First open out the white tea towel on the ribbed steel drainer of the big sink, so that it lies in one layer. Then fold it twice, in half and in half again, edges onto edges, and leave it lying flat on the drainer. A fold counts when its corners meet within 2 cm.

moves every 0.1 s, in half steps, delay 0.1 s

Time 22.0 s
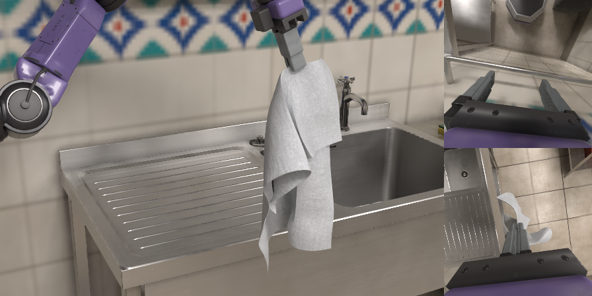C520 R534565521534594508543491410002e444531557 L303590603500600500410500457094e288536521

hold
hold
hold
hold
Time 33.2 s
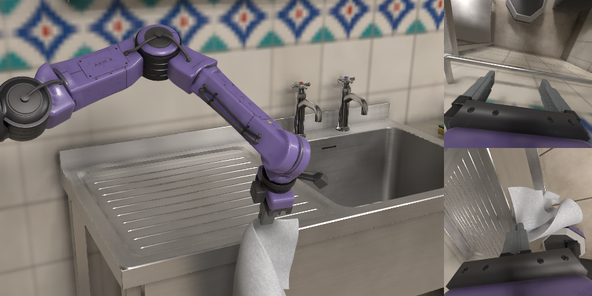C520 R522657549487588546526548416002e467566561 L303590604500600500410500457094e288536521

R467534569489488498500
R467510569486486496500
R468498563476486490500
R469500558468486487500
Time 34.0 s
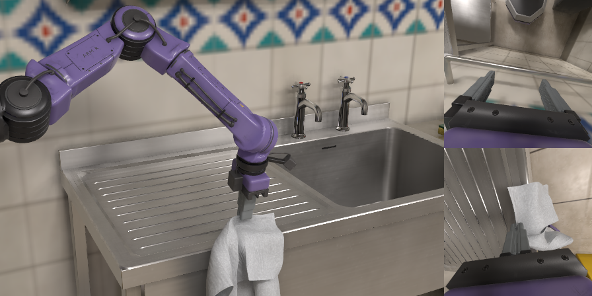C520 R512663570493599514542516411002e449559576 L303590604500600500410500457094e288536521

R478510543456500480500
R477512545456500480500
R476514546457500478500
R476514546457500478500
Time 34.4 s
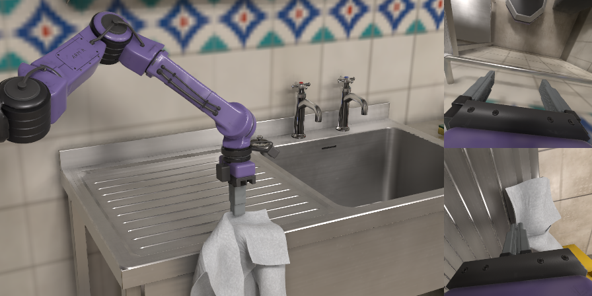C520 R509665577506599488543486411003e434566587 L303590604500600500410500457094e288536521

R476510546457500478500
R475508548458500481500
R472508558469500486500
R467508569480502490500
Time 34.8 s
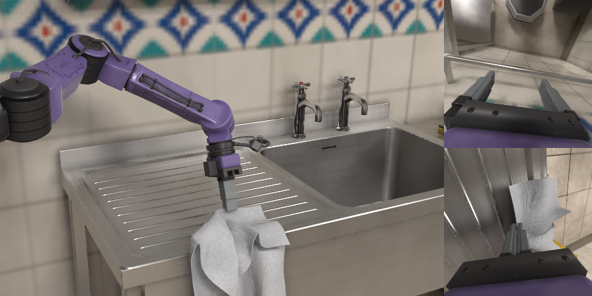C520 R505666585517593466540462417002e423576592 L303590604500600500410500457094e288536521

R462508577491502495500e461552506 Le502500501
R459506583495500497500e469548504
R457504584494500499500e474554500
R458502587494500499500e480548497
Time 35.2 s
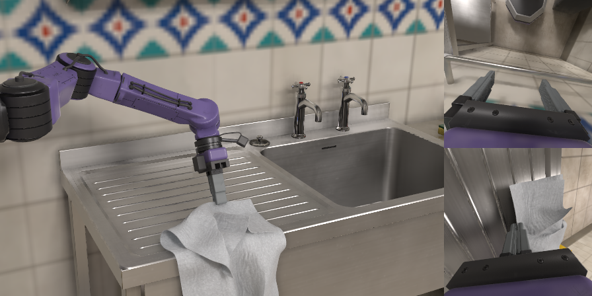C520 R499667598520589460538455419002e415586594 L303590604500600500410500457094e288536521

R458504587495500497500e492546498
R459504585497500498500e500544496
R464504574497500498500e506536494
R472504558497500498500e510532495
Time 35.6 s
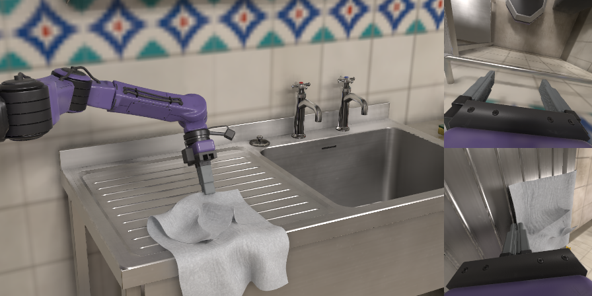C520 R491668613521587456537451421002e412595593 L303590604500600500410500457094e288536521

R482502536e511522497
Re506510499
hold
hold
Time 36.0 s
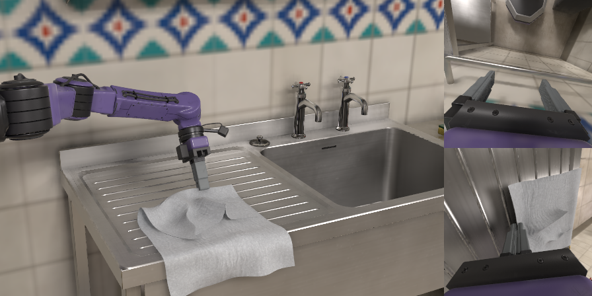C520 R488668620522586455537450422002e414599592 L303590604500600500410500457094e288536521

hold
hold
hold
hold
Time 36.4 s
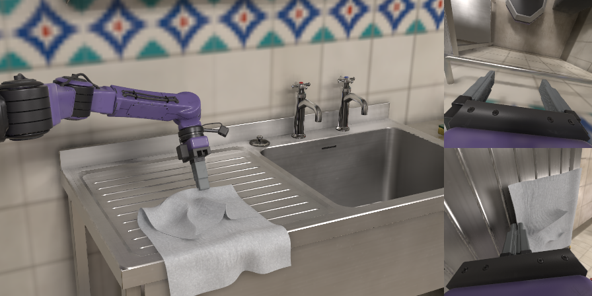C520 R488668620522587455537450422002e414599592 L303590604500600500410500457094e288536521

hold
hold
hold
hold
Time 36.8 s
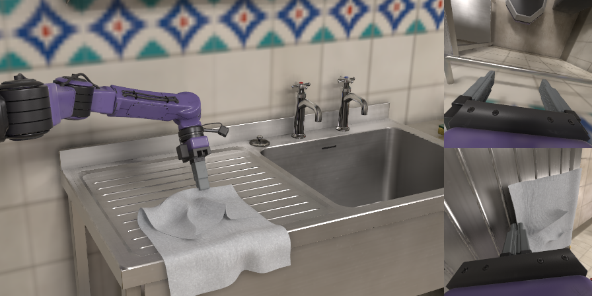C520 R488668620522587455537450422002e414599592 L303590604500600500410500457094e288536521

hold
hold
hold
hold
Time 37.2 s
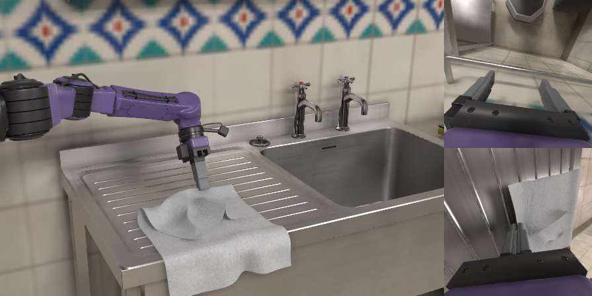C520 R488668620522587455537450422002e414599592 L303590604500600500410500457094e288536521

hold
hold
hold
hold
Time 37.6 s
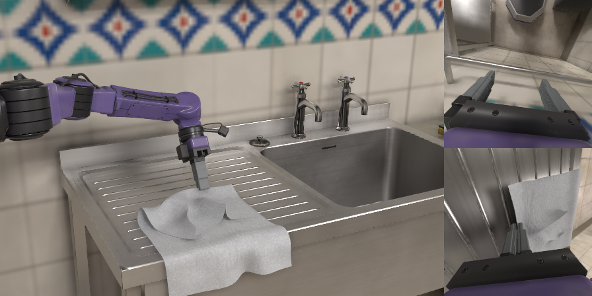C520 R488668620522587455537450422002e414599592 L303590604500600500410500457094e288536521

hold
hold
hold
hold
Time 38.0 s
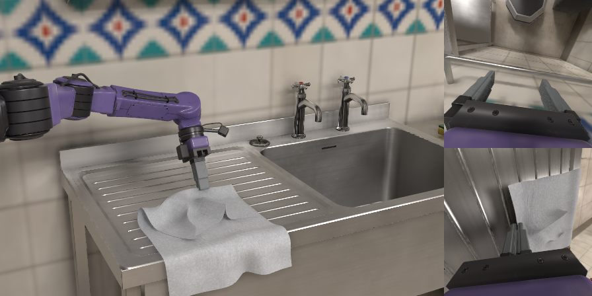C520 R488668620522587455537450422002e414599592 L303590604500600500410500457094e288536521

hold
hold
hold
hold
hold
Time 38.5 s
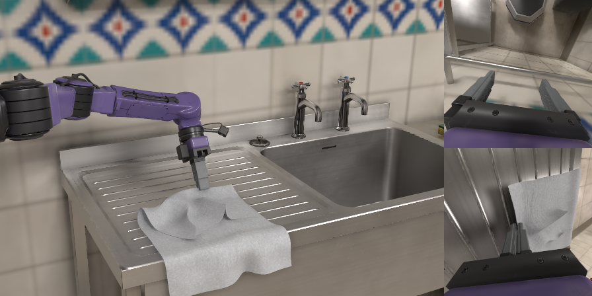C520 R488668620522587455537450422002e414599592 L303590604500600500410500457094e288536521

hold
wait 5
R493500515505500503500
R486502531512500507500
R477502545518500509500
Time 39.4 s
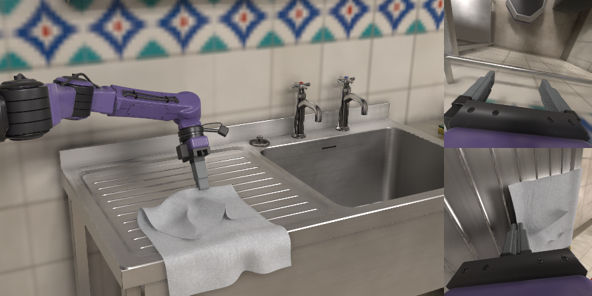C520 R488668622521588457538453420002e414598592 L303590604500600500410500457094e288536521

R475502548520500510500
R476502546518500509500
R479502541516500508500
R488500528
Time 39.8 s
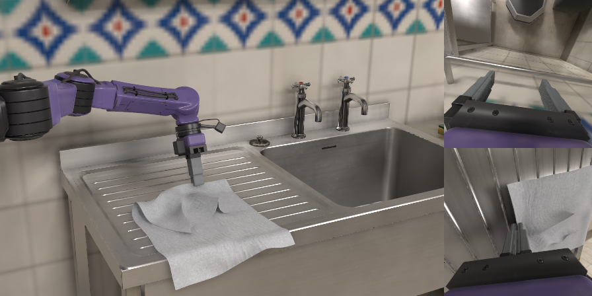C520 R484669629517593466540462416002e415596593 L303590604500600500410500457094e288536521

R494500513
R499500502502500501500
hold
hold
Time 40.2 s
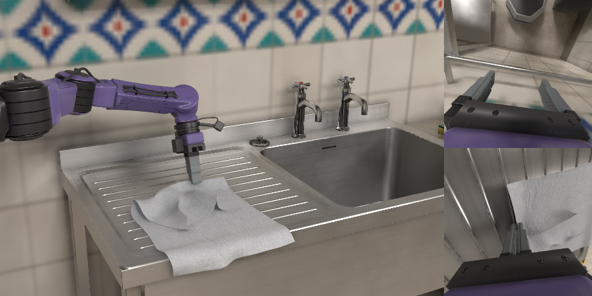C520 R483669631515594469540466415002e415596593 L303590604500600500410500457094e288536521

hold
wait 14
R499506513509500505500
R497512524516500508500
R497510524516500508500
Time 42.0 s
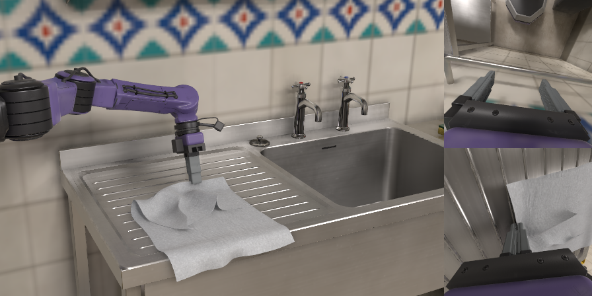C520 R483669631515594470541467415002e415596593 L303590604500600500410500457094e288536521

hold
R499504506503500502490
R499504502
hold
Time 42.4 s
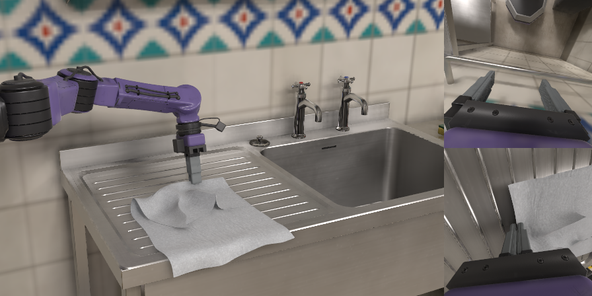C520 R482670634512596477542474413003e416595593 L303590603500600500410500457094e288536521

hold
hold
hold
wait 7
R498500508502500501510
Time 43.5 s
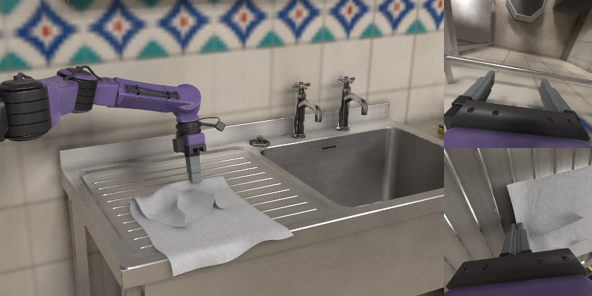C520 R482669634512597477542474413003e416595593 L303590603500600500410500457094e288536521

R494492513502500501515
R494484517
R492476514503500502500
R490458508507500504500
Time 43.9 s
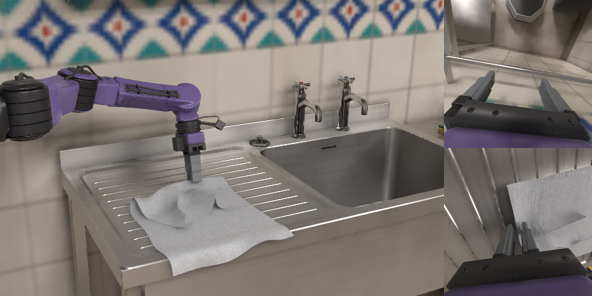C520 R482669636511597477542474413018e416594593 L303590604500600500410500457094e288536521

R493442500513500506504
R499434478515500507500
R508436453516500508506
R515444422516500508500
